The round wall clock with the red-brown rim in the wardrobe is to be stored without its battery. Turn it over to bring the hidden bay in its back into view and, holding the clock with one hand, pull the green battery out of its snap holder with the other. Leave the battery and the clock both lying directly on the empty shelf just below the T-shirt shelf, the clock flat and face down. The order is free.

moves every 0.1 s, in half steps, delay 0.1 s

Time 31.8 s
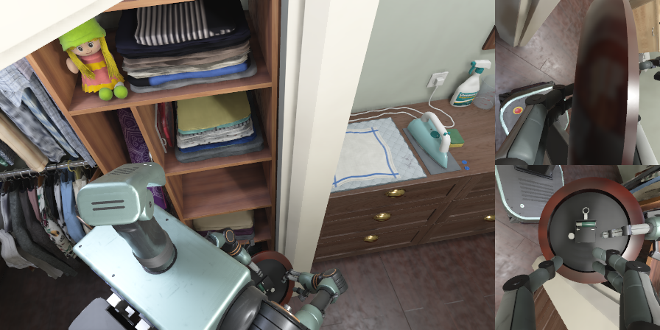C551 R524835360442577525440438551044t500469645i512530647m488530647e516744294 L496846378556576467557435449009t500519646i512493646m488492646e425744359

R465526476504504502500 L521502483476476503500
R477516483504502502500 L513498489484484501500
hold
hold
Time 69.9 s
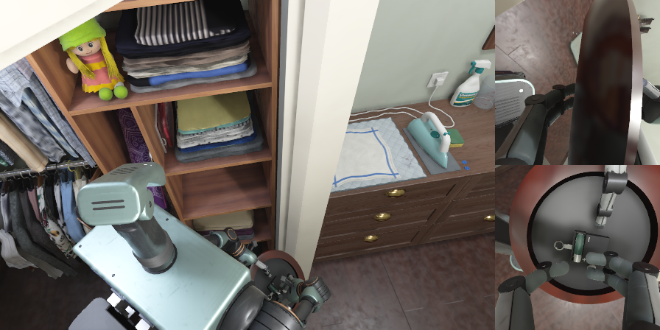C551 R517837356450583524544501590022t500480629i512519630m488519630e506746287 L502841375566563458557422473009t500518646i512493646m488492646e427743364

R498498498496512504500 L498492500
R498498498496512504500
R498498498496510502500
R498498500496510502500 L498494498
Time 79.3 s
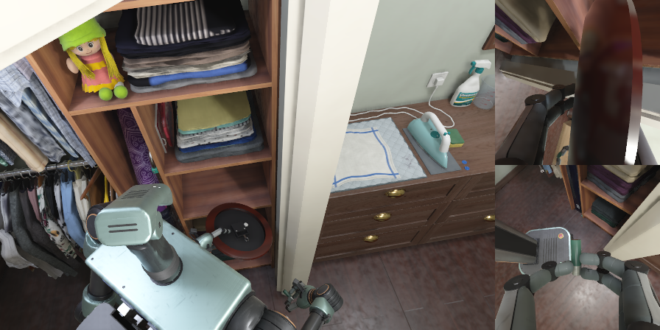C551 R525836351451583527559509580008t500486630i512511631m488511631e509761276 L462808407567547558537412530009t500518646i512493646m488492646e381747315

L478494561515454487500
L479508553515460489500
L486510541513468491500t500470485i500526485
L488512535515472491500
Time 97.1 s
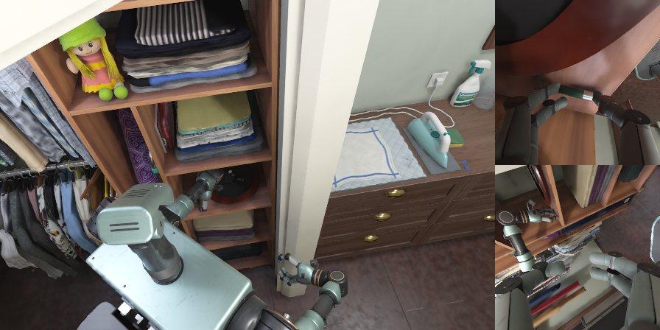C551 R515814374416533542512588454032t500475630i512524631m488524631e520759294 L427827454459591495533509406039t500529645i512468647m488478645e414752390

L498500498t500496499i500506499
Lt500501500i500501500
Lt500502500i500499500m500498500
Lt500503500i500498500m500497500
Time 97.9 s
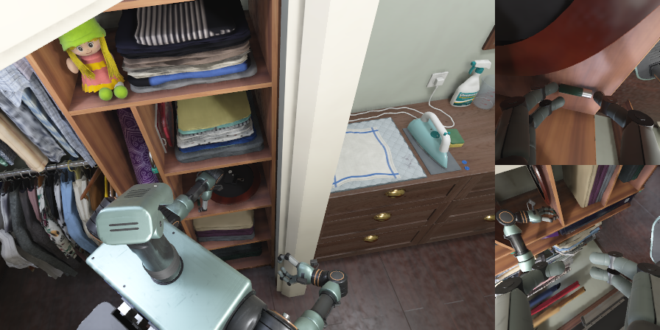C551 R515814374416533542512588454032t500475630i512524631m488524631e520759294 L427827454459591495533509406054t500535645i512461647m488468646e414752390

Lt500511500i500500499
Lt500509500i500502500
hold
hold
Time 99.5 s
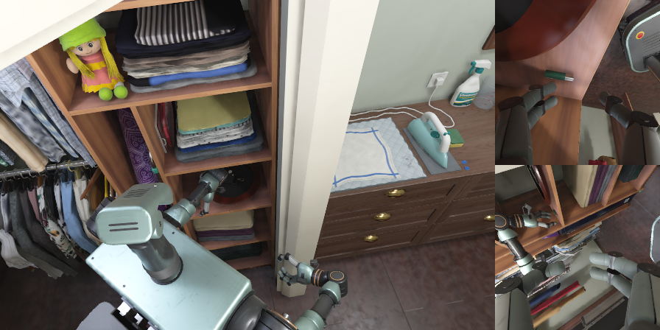C551 R515814374416533542512588454032t500475630i512524631m488524631e520759294 L432819443453588489531505405062t500541645i512461647m488462646e417755382

L551494421482502495500
L551494423481502489500
L546494433483502489500
L537494448487502489500
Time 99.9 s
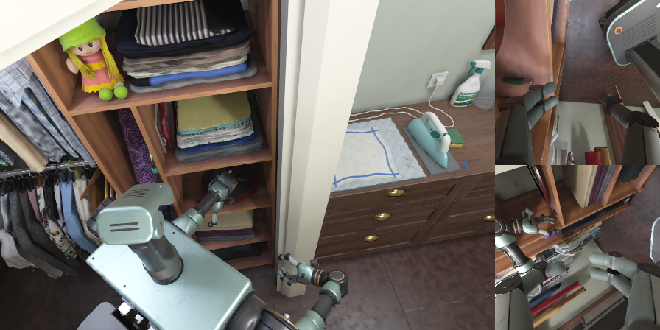C551 R515814374416533542512588454032t500475630i512524631m488524631e520759294 L443818427457588479529491405062t500541645i512461647m488462646e422757374

L524496467490502493500
L509498485
hold
hold
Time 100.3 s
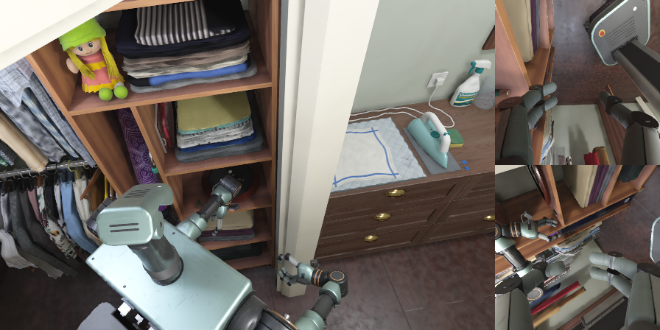C551 R515814374416533542512588454032t500475630i512524631m488524631e520759294 L447818421460588475528485405062t500541645i512461647m488462646e423757372

hold
hold
hold
hold
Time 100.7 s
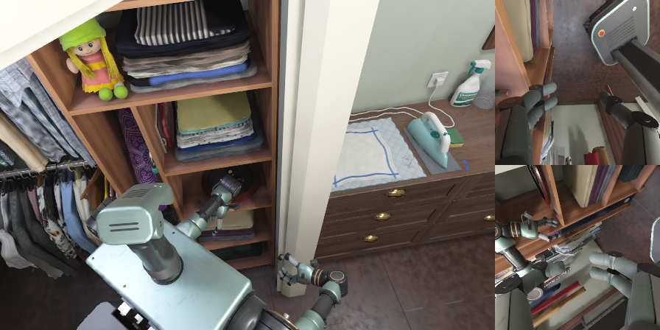C551 R515814374416533542512588454032t500475630i512524631m488524631e520759294 L447818421460588474528485405062t500541645i512461647m488462646e423757372

hold
hold
hold
hold
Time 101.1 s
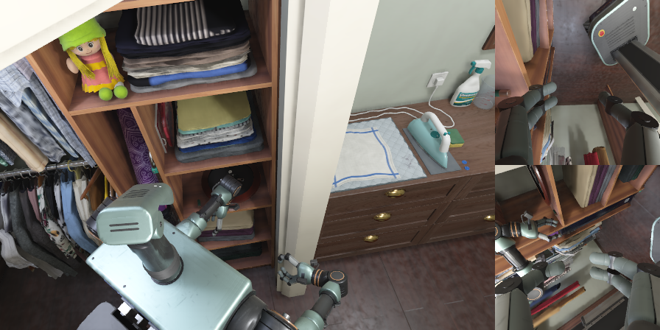C551 R515814374416533542512588454032t500475630i512524631m488524631e520759294 L447818421460588474528485405062t500541645i512461647m488462646e423757372

done
